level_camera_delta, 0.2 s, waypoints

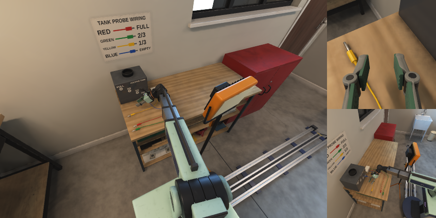R -201 746 737, -80 60 3, 3 0 100, 36. Base. Camera 1623, 0 74 67, 100 0 0

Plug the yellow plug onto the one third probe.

R491506480499474501500 B500501500
